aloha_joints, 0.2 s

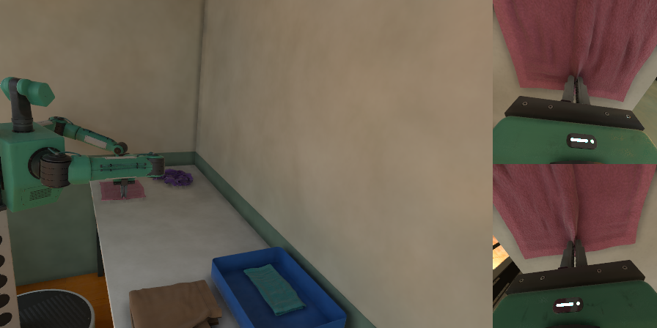R joints 85 12 -103 93 -96 76 18, 534 42 19, 0 0 -100, 90 -43 0, 4. L joints 85 41 -102 92 86 -75 -64, 624 228 16, -1 0 -100, -90 43 0, 5. Torso joints 595. Base. Camera -457 -1585 889, 74 59 -32, 65 -76 11
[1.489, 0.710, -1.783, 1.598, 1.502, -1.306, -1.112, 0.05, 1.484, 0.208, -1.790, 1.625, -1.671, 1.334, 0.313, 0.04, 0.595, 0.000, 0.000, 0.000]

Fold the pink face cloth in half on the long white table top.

[1.485, 0.704, -1.786, 1.589, 1.501, -1.306, -1.114, 0.05, 1.484, 0.208, -1.790, 1.624, -1.670, 1.334, 0.310, 0.00, 0.595, 0.000, 0.000, 0.000]
